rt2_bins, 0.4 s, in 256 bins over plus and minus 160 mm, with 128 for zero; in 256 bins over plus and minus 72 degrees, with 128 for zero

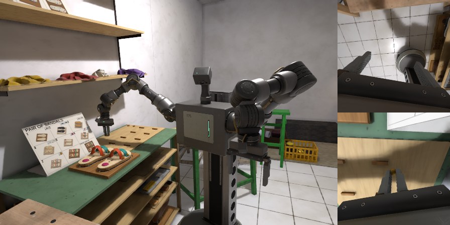R 335 -709 77, 0 0 -100, 56 -83 0, 13. L 456 439 191, 0 0 -100, 0 -100 0, 110. Base. Camera 1094 710 568, -70 -68 -22, -69 72 -5

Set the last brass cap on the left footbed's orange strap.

0 153 202 140 128 128 71 255 128 128 128 128 128 128 0 128 128 128
